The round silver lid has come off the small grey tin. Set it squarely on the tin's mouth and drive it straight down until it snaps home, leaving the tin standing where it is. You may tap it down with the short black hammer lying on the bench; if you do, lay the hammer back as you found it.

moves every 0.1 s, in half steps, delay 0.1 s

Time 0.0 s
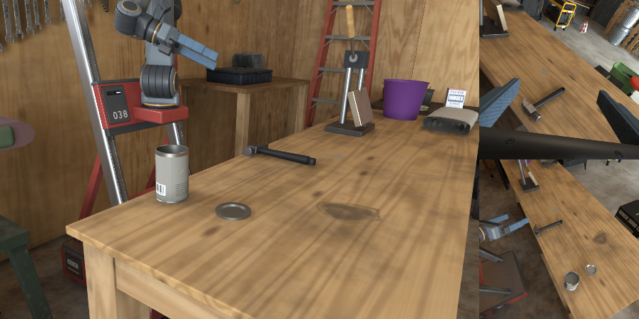C517 R482516542591540499510475404128e423436635

hold
R507508483495496507500
R519522456487490518500
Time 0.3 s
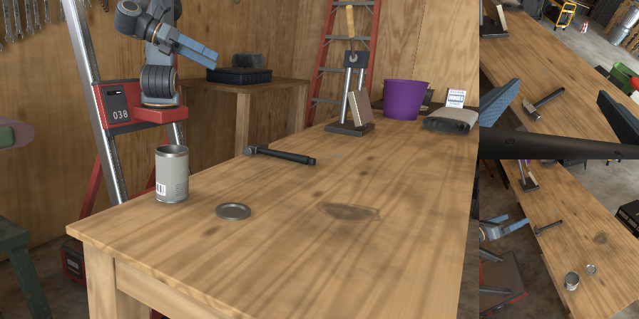C517 R482516541591541499510474404128e423436635

R530540424481482530500
R537552400474476539495
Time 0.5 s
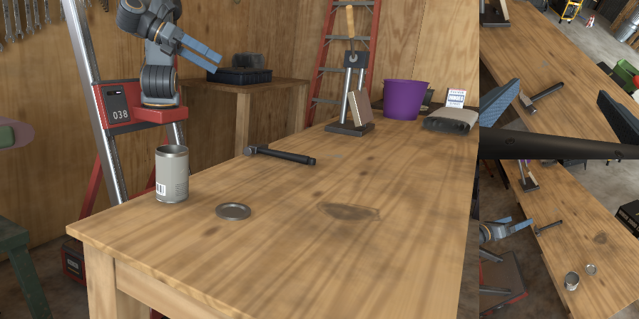C517 R485519536588548501517470406128e422435631

R539558387471474544500
R538558384469474546494
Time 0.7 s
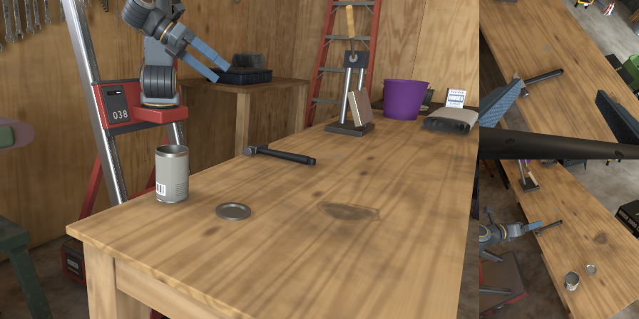C517 R489525524579561504531465412123e423436620

R534562380467474546500
R530562379467474546494
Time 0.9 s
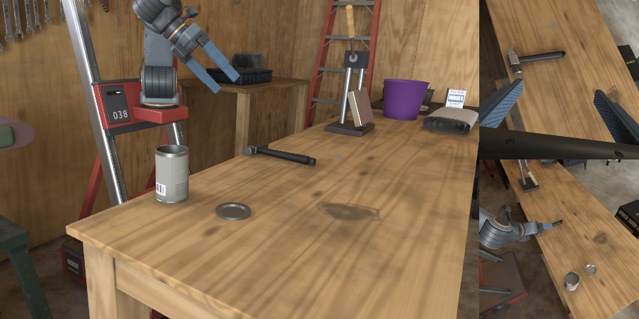C517 R492530515571570504542463417117e425437608

R527564379467474546500
R525564378467474546495
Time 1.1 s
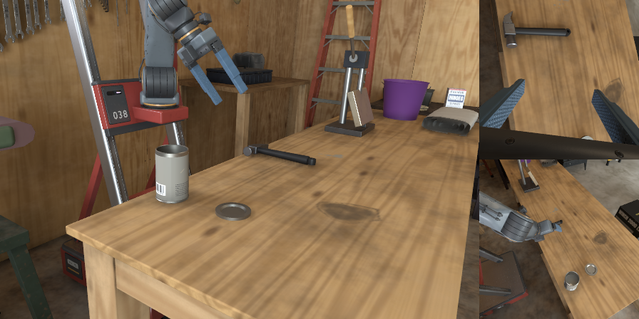C517 R496538500555584501560462429111e430440597

R519568377467474546500
R515568377467474546500
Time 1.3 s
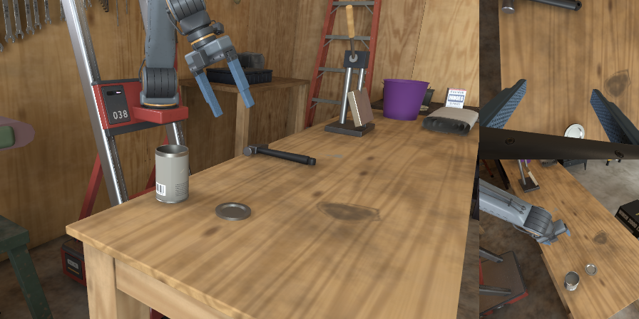C517 R498543490544590498569464437106e435444587

R509572376466474548500
R505572375466474548500
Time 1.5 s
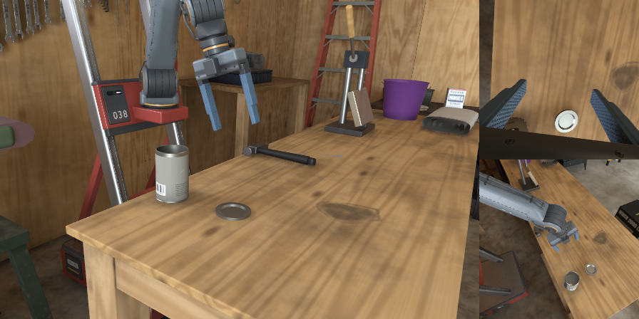C517 R500552474526596489583472451106e441449577

R496576378467474546500
R490578379467474546497
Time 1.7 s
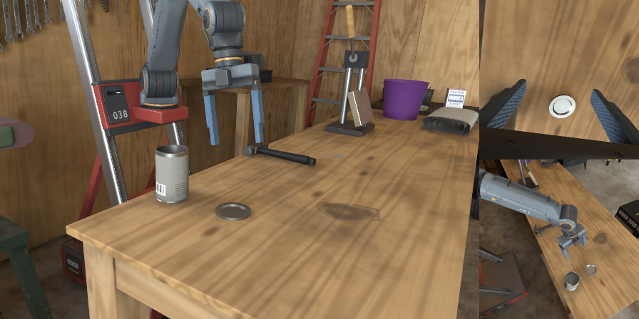C517 R500560461511597480591482462106e448456569

R486574393472478538497
R485566411480486525500
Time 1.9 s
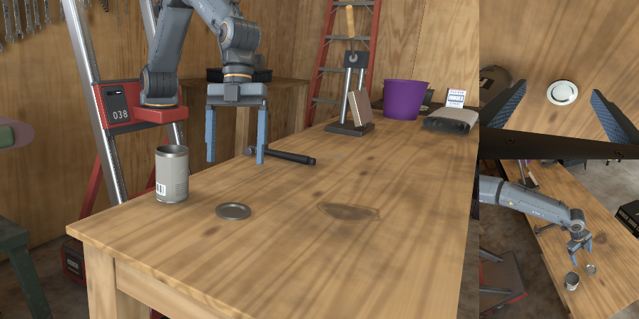C517 R499568449498595470596493473106e454464562

R483548437488494512497
R487532464
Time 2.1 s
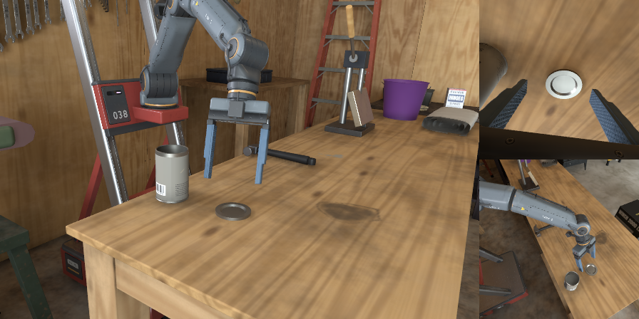C517 R498575441492593465597499477103e458471556

R493514483
R495504493498500500500
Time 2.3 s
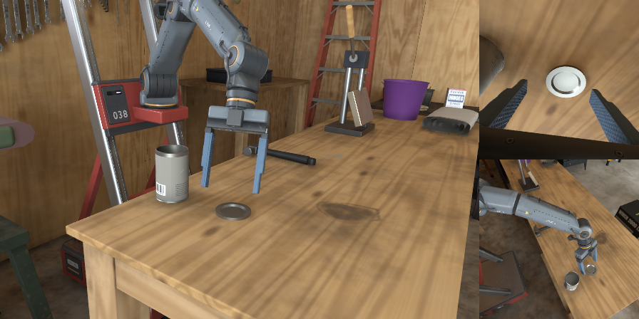C517 R497577438492593464597500477103e459474553

hold
hold
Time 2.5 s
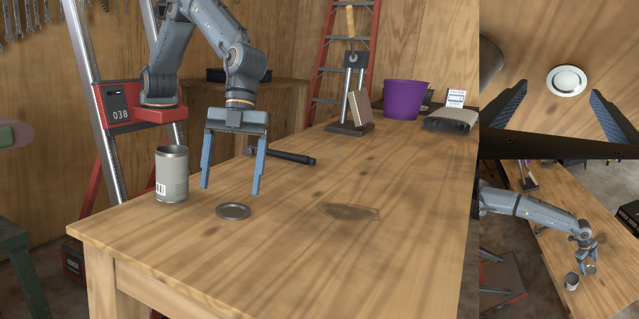C517 R497577437492593463597500477103e459475553

R500502498
R506512489
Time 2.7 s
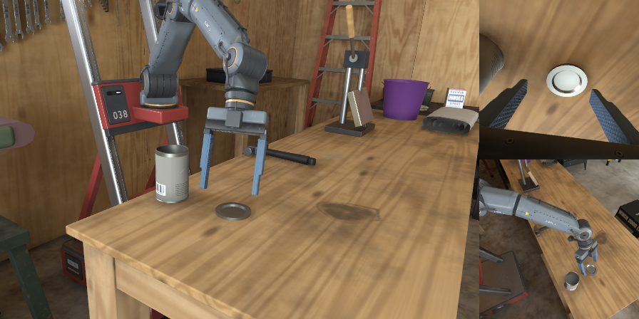C517 R497577437492593463597500477103e459474553

R511526479
R512538477
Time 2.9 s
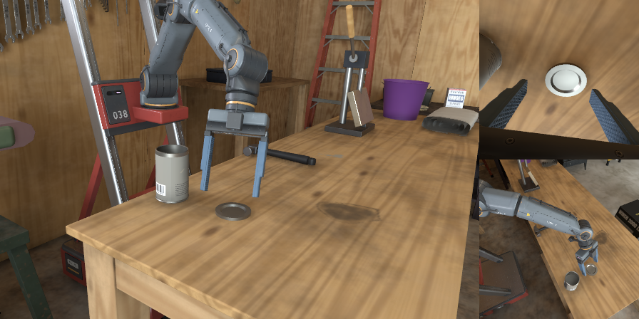C517 R497579436492593463597500477103e459476552

R509540483
R503530490
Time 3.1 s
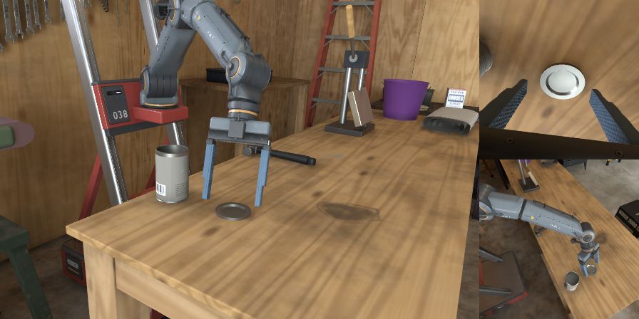C517 R498583434492593464597500477103e460480549

R501518496
hold
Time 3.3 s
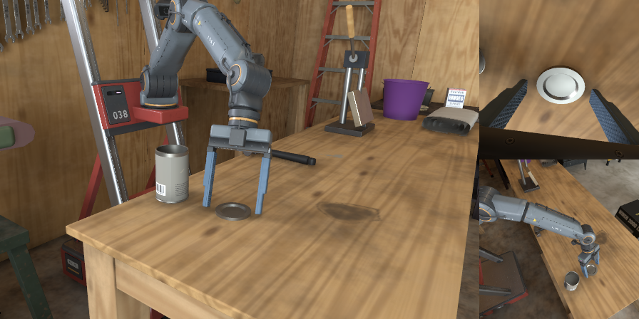C517 R499586433492593463597500477103e461482548

hold
hold
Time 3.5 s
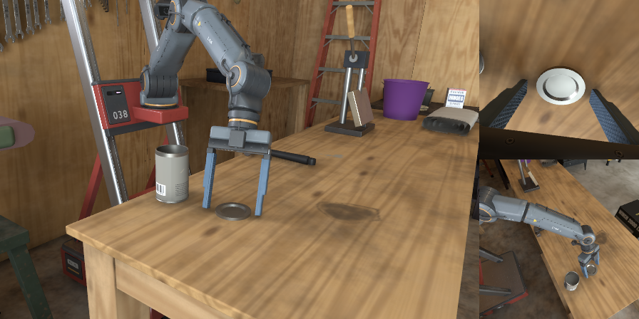C517 R499587433492593463597500477103e461482547

R500500500500500500460
R500500500500500500460
R500500500500500500460
hold
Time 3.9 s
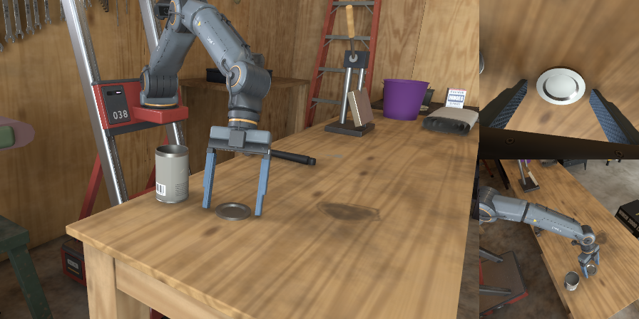C517 R499587433492593463597500477102e461482547

R500500500500500500460
R500500500500500500460
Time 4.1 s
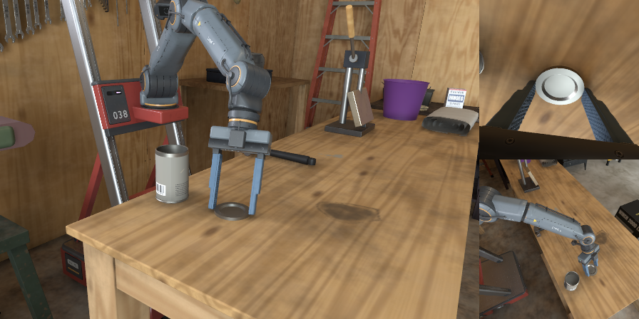C517 R499587433492593463597500477075e461482547

R500498500500500500490
R500498500500500500490
R500498500500500500490
R500500500
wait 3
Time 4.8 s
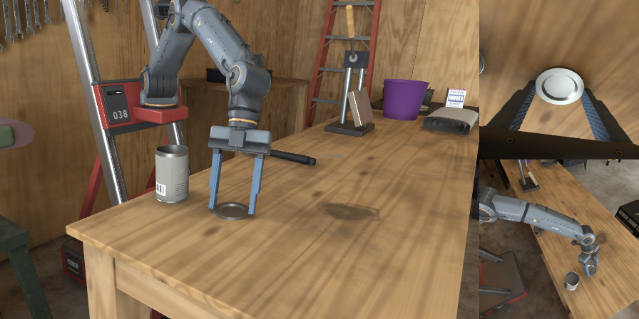C517 R499587433492593463597500477075e461482547

hold
R498474502
R495446503
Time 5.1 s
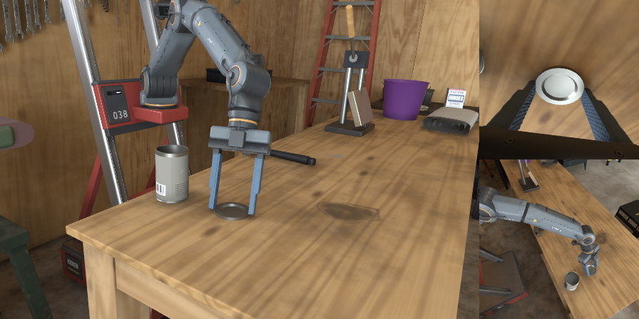C517 R499587433492593463597500477075e461482547

R491418505
R485408508
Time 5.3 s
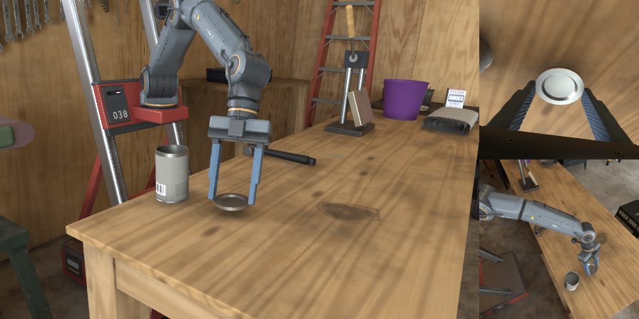C517 R498579433492593463597500477075e460480549

R478396511
R474398512
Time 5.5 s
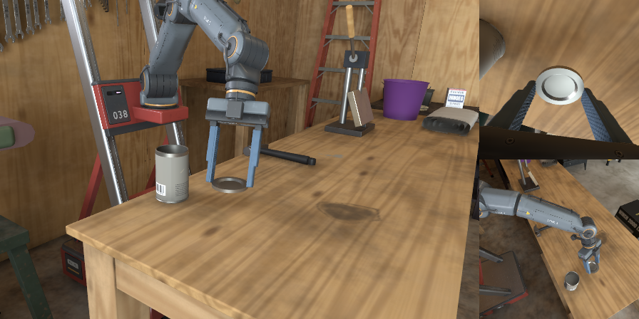C517 R497572434492593463597500477075e459476551

R463408519500498500500
R445418526
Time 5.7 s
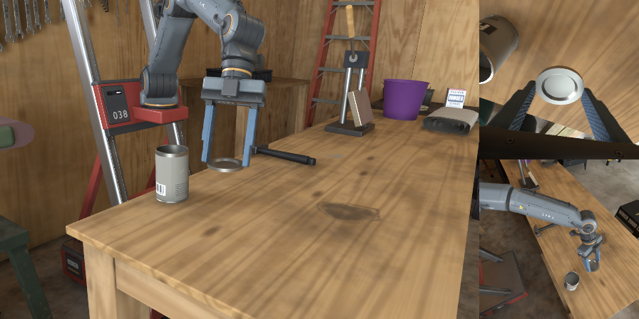C517 R493559435492593463597500477075e456471555

R428436536
R417454540
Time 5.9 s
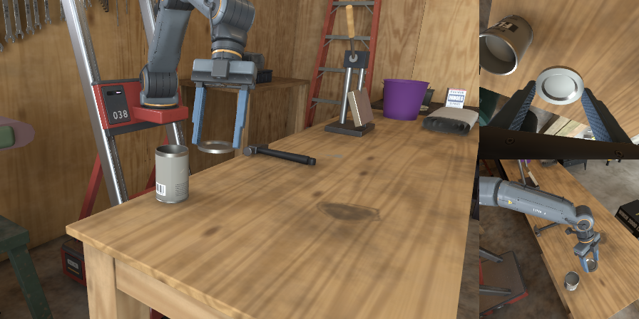C517 R487551438492592463598499478075e452465559

R413474541
R415486540
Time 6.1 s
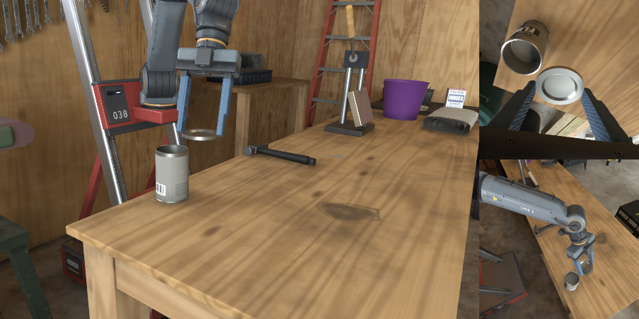C517 R478546443493592463598499478075e447459564

R430494534502500502500
R450498525
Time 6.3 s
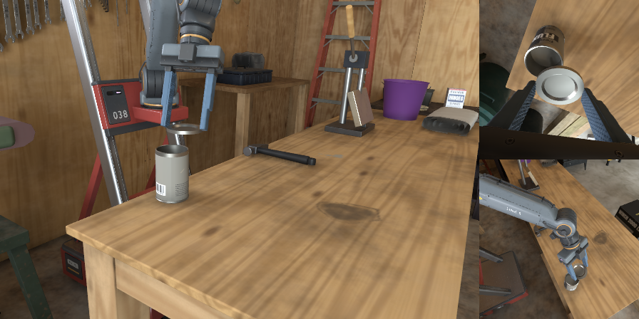C517 R469545447492592463598499478075e442454569

R469502516
R482500509
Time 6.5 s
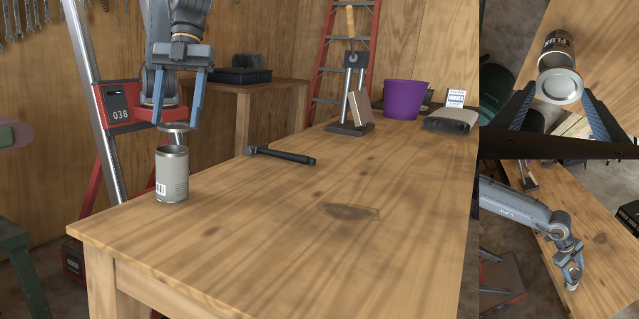C517 R465545449492593463598500478075e440452572

R493500503
R498500500
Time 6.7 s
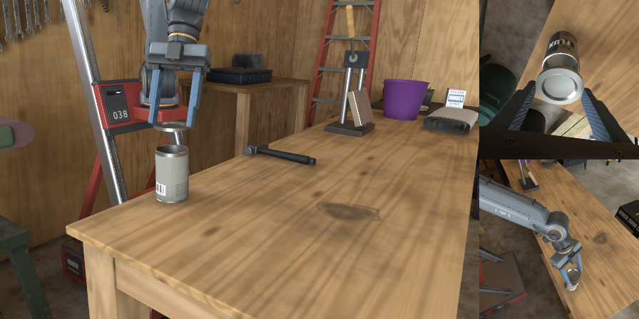C517 R463545450492593463598500478075e439451573

hold
hold
R500514500
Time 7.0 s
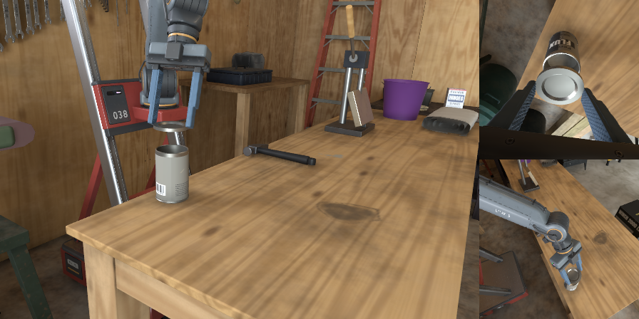C517 R463545450492593463598500478075e439451573

R502530500
R502544498
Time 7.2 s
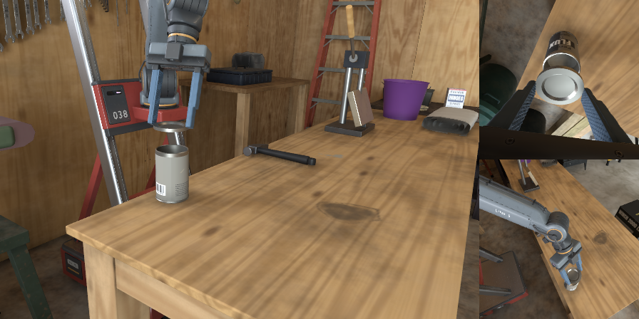C517 R463546450492593463598500478075e439451573

R502546498
R500538500
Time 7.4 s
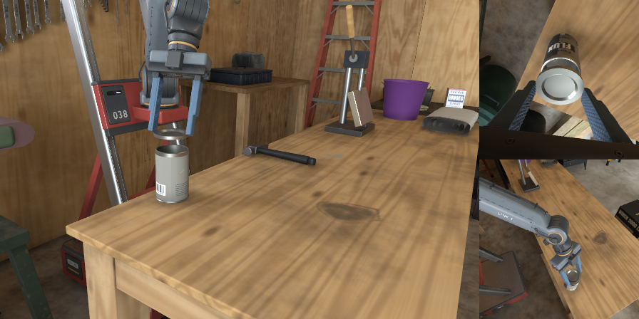C517 R464551450492593463598500478075e439452572

R500526500
R500514500
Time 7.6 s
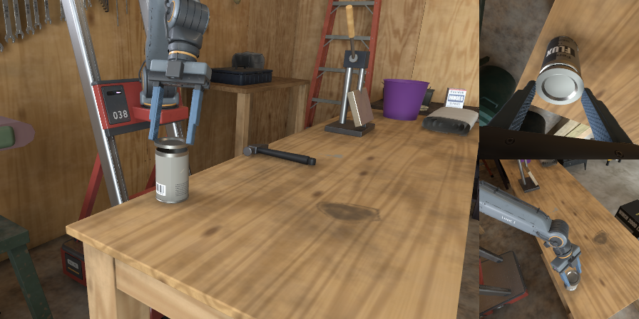C517 R464555450492593463598500478075e440453571

R500510500500500500519
hold
